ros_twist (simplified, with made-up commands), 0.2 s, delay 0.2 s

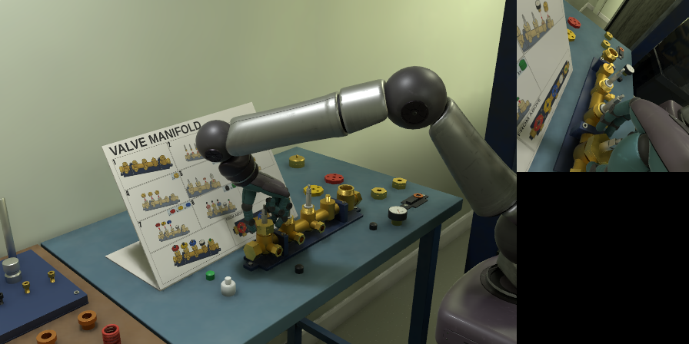R 504 227 87, 0 1 -100, -20 -98 -1, 42, tips 15 18 124, 24 75 125, 6 76 126, -10 43 56, -22 41 51. Base. Camera -217 966 632, 65 -65 -38, -71 -70 -1

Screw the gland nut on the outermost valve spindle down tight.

twist: {linear: {x: 0.001, y: -0.001, z: -0.004}, angular: {x: -0.01, y: 0.01, z: 2.00}}
gripper: {position: 0.047}
thumb: {thumb_x: -0.001, thumb_y: 0.008, thumb_z: 0.000}
index: {index_x: 0.000, index_y: 0.000, index_z: 0.000}
middle: {middle_x: 0.005, middle_y: -0.003, middle_z: 0.004}
ring: {ring_x: 0.005, ring_y: -0.012, ring_z: 0.021}
little: {little_x: 0.006, little_y: -0.012, little_z: 0.013}
cmd_vel: {linear: {x: 0.000, y: 0.000}, angular: {z: 0.00}}
